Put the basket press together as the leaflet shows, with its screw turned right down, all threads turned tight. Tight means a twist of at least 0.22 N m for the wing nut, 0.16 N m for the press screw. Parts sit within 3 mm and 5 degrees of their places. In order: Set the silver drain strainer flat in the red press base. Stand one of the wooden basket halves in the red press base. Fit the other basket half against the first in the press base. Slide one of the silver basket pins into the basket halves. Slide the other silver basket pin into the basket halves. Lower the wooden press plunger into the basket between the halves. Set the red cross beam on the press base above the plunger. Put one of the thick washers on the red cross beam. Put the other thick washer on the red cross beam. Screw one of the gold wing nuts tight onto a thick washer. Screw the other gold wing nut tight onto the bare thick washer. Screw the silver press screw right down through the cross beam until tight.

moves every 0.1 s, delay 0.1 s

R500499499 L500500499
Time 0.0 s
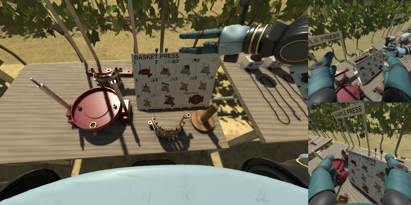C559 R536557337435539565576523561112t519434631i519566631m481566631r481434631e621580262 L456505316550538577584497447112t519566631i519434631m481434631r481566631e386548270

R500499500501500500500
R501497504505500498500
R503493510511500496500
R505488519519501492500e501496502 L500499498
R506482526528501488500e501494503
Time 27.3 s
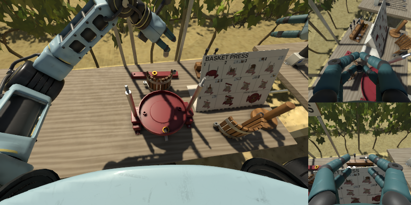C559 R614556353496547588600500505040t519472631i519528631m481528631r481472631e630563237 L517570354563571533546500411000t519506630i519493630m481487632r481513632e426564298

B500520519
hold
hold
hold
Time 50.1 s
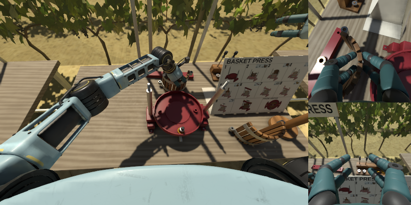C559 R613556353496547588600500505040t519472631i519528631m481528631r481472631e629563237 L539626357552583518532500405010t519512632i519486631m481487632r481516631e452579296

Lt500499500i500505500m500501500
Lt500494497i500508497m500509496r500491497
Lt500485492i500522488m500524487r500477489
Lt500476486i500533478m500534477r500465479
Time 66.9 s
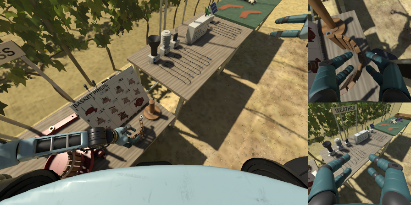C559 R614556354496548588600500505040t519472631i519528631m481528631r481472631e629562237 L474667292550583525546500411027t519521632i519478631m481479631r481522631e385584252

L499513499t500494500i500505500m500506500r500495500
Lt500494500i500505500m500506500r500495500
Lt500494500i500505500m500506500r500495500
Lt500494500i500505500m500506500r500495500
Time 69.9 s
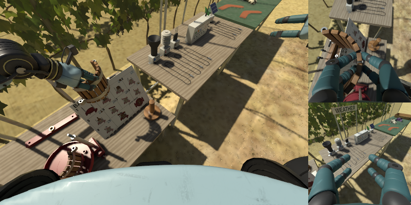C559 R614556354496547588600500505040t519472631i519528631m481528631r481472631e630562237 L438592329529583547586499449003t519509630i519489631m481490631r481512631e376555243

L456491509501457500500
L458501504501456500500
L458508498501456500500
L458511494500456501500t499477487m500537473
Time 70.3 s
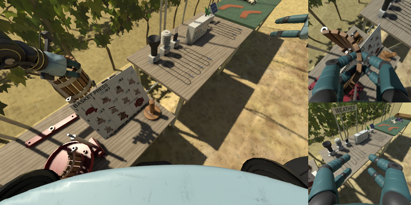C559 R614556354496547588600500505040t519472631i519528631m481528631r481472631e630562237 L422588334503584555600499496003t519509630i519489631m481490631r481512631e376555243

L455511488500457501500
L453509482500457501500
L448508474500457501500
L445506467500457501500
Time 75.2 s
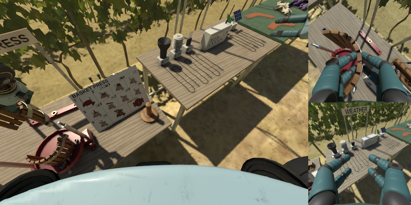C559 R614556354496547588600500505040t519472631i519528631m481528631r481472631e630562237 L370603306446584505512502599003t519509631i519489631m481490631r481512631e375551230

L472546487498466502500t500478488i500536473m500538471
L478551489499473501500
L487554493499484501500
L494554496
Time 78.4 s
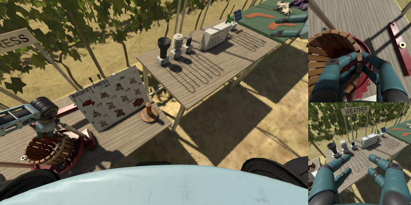C559 R614556354496548588600500505040t519472631i519528631m481528631r481472631e630562237 L365653293449583480469505595004t518509631i519489631m481490631r481512631e377564243

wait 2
L500499500501500501500
hold
L500500499
L500500499
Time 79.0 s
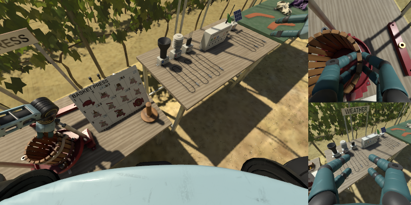C559 R614556354496548588600500505040t519472631i519528631m481528631r481472631e630562237 L365653293448583480469504595004t518509631i519489631m481490631r481512631e377564243

L500501499
hold
hold
hold
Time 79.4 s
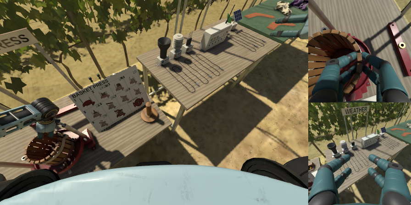C559 R614556354496547588600500505040t519472631i519528631m481528631r481472631e630562237 L365654293448583480469503595004t518509631i519489631m481490631r481512631e377564243

Lt500484493i500529481m500531480r500472484
Lt500494498i500511495m500512495r500490496
Lt500501500i500499500m500499500r500501500
Lt500503500i500497500m500497500r500503500
Lt500505500i500495500m500495500r500504500
Lt500509499i500492500m500492499r500508500
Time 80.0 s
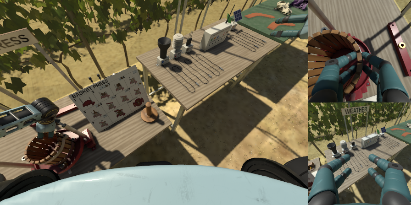C559 R614556354496547588600500505040t519472631i519528631m481528631r481472631e630562237 L365654293448583480469503595008t519511631i519486631m481487632r481515631e376565243

L500500499t500508500i500494500
Lt500504500i500497500m500496499r500502500
Lm500499500
hold
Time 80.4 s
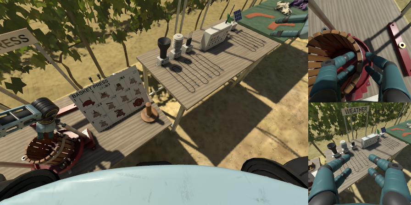C559 R614556354496547588600500505040t519472631i519528631m481528631r481472631e630562237 L365654293448583480469504595023t519520631i519480631m481480631r481521631e376565243

hold
R492508500499499500500t500503499i500496499m500496499r500504499 L500488498
R483519503498498500500t500512497i500484496m500484496r500516496 L500475499t500506500i500494500m500494500r500506500
R470533506497496499500t500504499i500494499m500494499r500506499 L501460501500502500500t500509500i500492500m500492500r500508500
R461543508497494499500t500512497i500482495m500482495r500518495 L502452506501506501500
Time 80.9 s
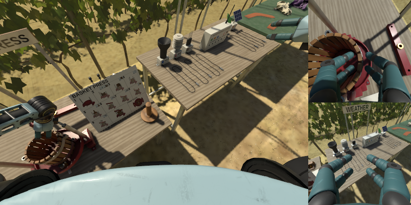C559 R611558354495549587600500506032t519476630i519524630m481524630r481476630e630562237 L365650293448583480469503595025t519521631i519479631m481479631r481520631e376563242

R454550509496493499500t500497501i500505502m500505502r500495502 L506448519502518504500
R452553510495493500500t500496502 L511449533503530506500m500498500r500502500
R452554511495493500500 L515450543504539508500
R451554511495492500500 L516450548505543508500
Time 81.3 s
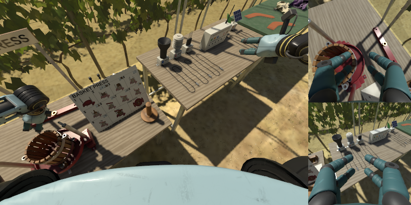C559 R595577358489553584599499514027t519477631i519521630m481521630r481479630e630559241 L368631301442581496492500600039t519528631i519472631m481473631r481527631e375557237

R452553510495492499500 L516450549505545508500
R453551509495493499500 L515450549505545509500
R461542507496494500500 L515450549505545509500
R470532505497495500500 L514450549506545509500
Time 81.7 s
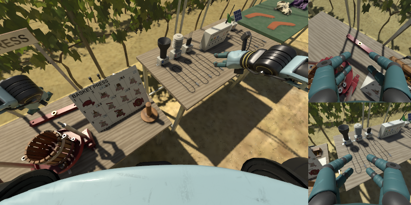C559 R578596362483558579598499522031t519476631i519523631m481523631r481477631e629552253 L373614319442575531544496590040t519528631i519472631m481472631r481528631e375554234

R483519502 L514451548506545508500
L514452546506543508500
L512459538505537507500
L509468529504528505500
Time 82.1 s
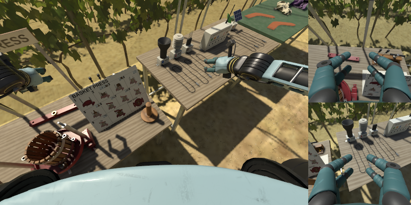C559 R572602363480560578597500525031t519476631i519523631m481524631r481477631e627550260 L377600334457568559579498561040t519528631i519472631m481472631r481528631e375551230

L505481517503517503500
L502491508
hold
R500499499
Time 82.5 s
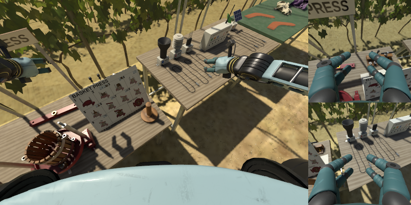C559 R572602363480560577597500525031t519476631i519523631m481524631r481477631e627550260 L380591343470564570592500539040t519528631i519472631m481472631r481528631e375550230

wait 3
R501500499 L500500499
R502500500 L500501499
hold
hold
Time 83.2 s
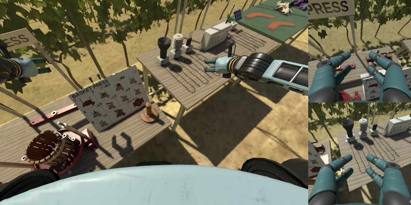C559 R572602363480560577597500525031t519476631i519523631m481524631r481477631e627550260 L380591343470564571592500539040t519528631i519472631m481472631r481528631e375550230

hold
hold
B504505505
B510514514
B517525524
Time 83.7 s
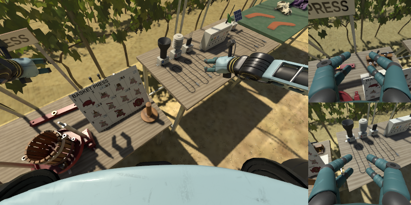C559 R572602364480560578597500525031t519476631i519523631m481524631r481477631e626550261 L380591343470564571592500539040t519528631i519472631m481472631r481528631e374550231

B523535533
B529544540
B533550546
B535554550
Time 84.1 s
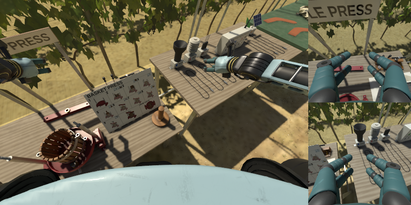C559 R572602364480560577597500525031t519476631i519524631m481524631r481477631e625550261 L379591343470564571592500539040t519528631i519472631m481472631r481528631e374550231

B535556552
B535555552
B534553549
B531548545
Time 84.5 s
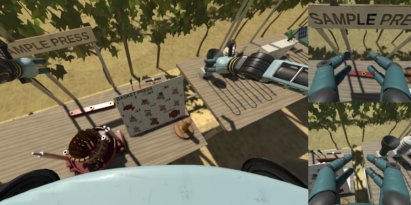C559 R573602363480560577597500525031t519476631i519524631m481524631r481477631e627550259 L380592342470564571592500539040t519528631i519472631m481472631r481528631e375550229

B527541539
B521533531
B515523522
B508512512
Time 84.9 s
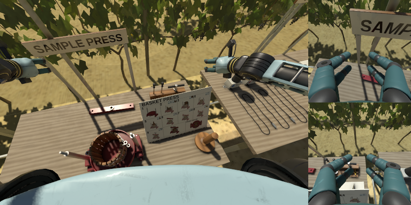C560 R573602363480560577597500525031t519476631i519524631m481524631r481477631e629550259 L381592342471565570592500539040t519528631i519472631m481472631r481528631e377550229

hold
hold
hold
hold
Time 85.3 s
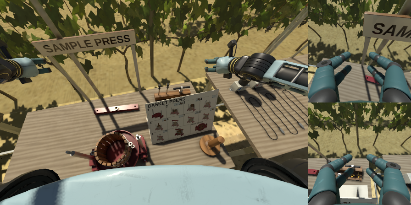C559 R573602363480560578597500525031t519476631i519524631m481524631r481477631e628551259 L381592342470564571592500539040t519528631i519472631m481472631r481528631e376550230

hold
hold
hold
hold
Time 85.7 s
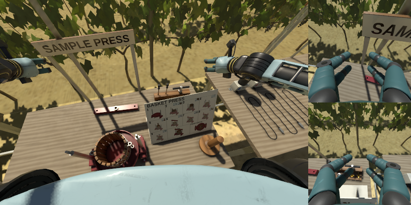C559 R573602364480560577597500525031t519476631i519524631m481524631r481477631e627550260 L380592343470564571592500539040t519528631i519472631m481472631r481528631e375550230

hold
hold
hold
hold
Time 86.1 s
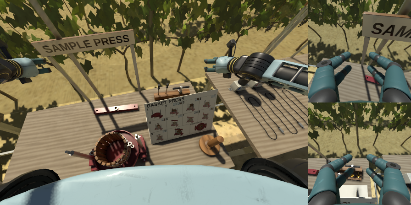C559 R572602364480560578597500525031t519476631i519524631m481524631r481477631e627550260 L380592343470564571592500539040t519528631i519472631m481472631r481528631e375550230

R495511502502494493500
R489524506505488486500e494505518
R474537509506482482500e488509531
R458544511506480483500e482514540 Le499502501
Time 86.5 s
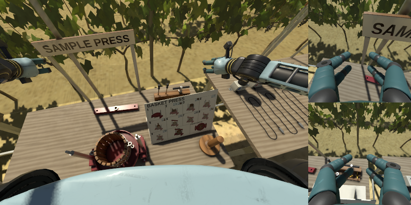C559 R571605365480560578595493531031t519476631i519524631m481524631r481477631e626550263 L380592343470564571592500539040t519528631i519472631m481472631r481528631e375550230

R445544511504482489500e476519545 Le499501501
R437543511502486495500e471525545
R435541512498491502500e464527546
R436543512495496506500e458528545
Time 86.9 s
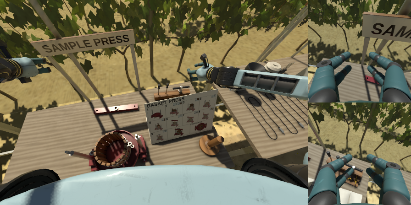C559 R555621369472559576584476549031t519476631i519524631m481524631r481477631e618556277 L380592343470564571592500539040t519528631i519472631m481472631r481528631e375551230

R445549512489502509500e455526541
R455554509485507510500e454526535
R468550505485509508500e460521526
R480540501487508506500
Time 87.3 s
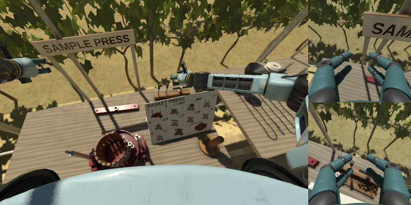C559 R535638373467565569585489551031t519476631i519524631m481524631r481477631e604565291 L380592342470564571592500539040t519528631i519472631m481472631r481528631e375551230

R491524499492505504500
R497511498496503502500
hold
R501499499
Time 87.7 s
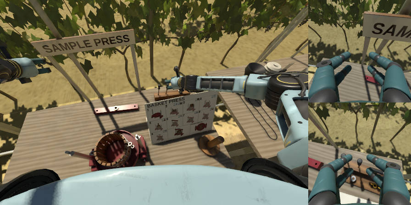C559 R529649374468571563589500546031t519476631i519524631m481524631r481477631e596570295 L380592342470564571592500539040t519528631i519472631m481472631r481528631e375550230

hold
R501500501
R499506505
R496513511
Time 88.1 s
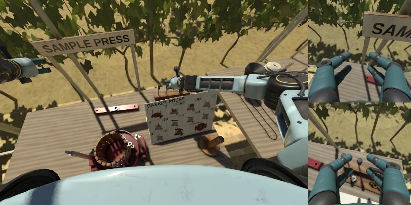C559 R529649374468571563589500545031t519476631i519524631m481524631r481477631e596570296 L380592342470564571592500539040t519528631i519472631m481472631r481528631e375551230

R494517514
R493517515t500506500i500496500m500496500r500504500
R494515513
R495512511t500506500i500496500m500496500r500504500
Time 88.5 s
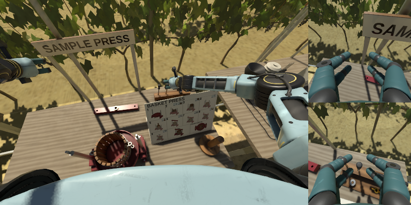C559 R527654378468571563589500545029t519477631i519523631m481523631r481477631e590573298 L380592342470564571592500539040t519528631i519472631m481472631r481528631e375551230

R497508506t500506499i500496500m500496500r500504500
Rt500506500i500496500m500496500r500504500
Rt500505500i500496500m500496500r500504500
Rt500505500i500496500m500496500r500504500
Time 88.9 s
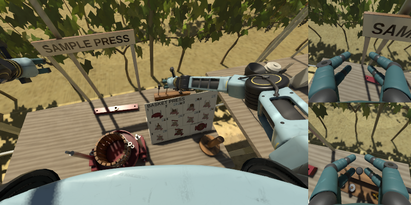C559 R526657382468571563589500546016t519486631i519518631m481518631r481482631e585575299 L380592342470564571592500539040t519528631i519472631m481472631r481528631e375550230

Rt500505500i500496500m500496500r500504500
Rt500505500i500496500m500501500r500499500
Rt500505500i500496500m500501500r500499500
Rt500504500i500496500
